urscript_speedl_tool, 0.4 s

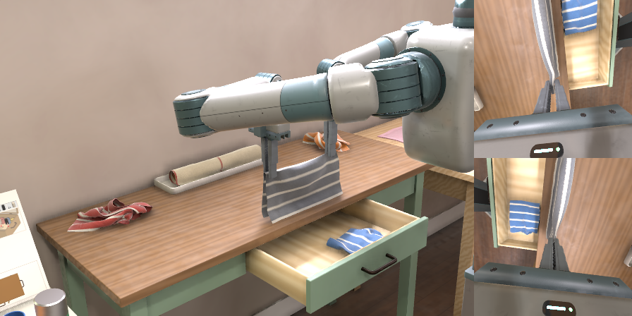R 273 612 1695, 0 100 -1, -63 0 77, 2. L 72 612 1532, 1 100 0, 63 0 -78, 11. Base. Camera 1622, -1 34 94, 100 4 0

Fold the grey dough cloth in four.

speedl(in_tool([-0.001, 0.085, 0.053, 0.08, 0.00, 0.00]), a=5) # right
rq_move(249) # right
speedl(in_tool([-0.001, -0.084, 0.054, -0.09, 0.00, 0.00]), a=5) # left
rq_move(243) # left
set_base([0.000, 0.000, 0.000])
